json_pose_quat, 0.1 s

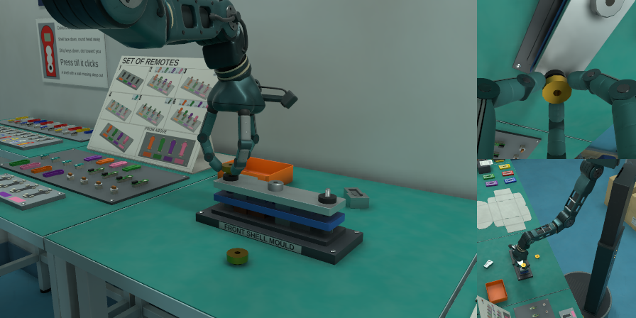R 321 378 101, -9 -10 -99, -71 -70 13, 28, tips 0 -22 151, 19 11 152, -20 11 152. Base. Camera 246 -392 313, 11 96 -25, 99 -11 0
{"arm": {"position": [0.321, 0.378, 0.101], "rotation": [0.061, 0.921, -0.385, -0.022], "gripper": 0.028, "thumb": [0.000, -0.022, 0.151], "index": [0.019, 0.011, 0.152], "middle": [-0.020, 0.011, 0.152]}, "base": [0.000, 0.000, 0.000]}

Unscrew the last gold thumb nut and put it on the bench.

{"arm": {"position": [0.320, 0.376, 0.100], "rotation": [0.058, 0.852, -0.519, -0.034], "gripper": 0.031, "thumb": [0.000, -0.025, 0.151], "index": [0.022, 0.013, 0.151], "middle": [-0.021, 0.012, 0.151]}}
